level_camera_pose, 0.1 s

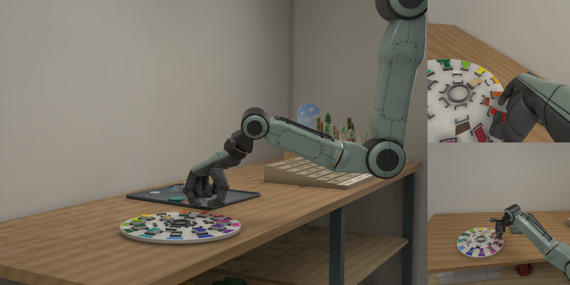R -25 328 1596, -7 99 -11, -84 0 55, 8, tips 22 37 128, 24 76 131, 8 53 87, -13 48 78. Base. Camera 364, 0 10 100, 100 0 0
R494582649493599489416500555008t500500500i500500500m500500500r500500500 B500500500

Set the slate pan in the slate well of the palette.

R494580649493599489416500555008m500499502r500500502
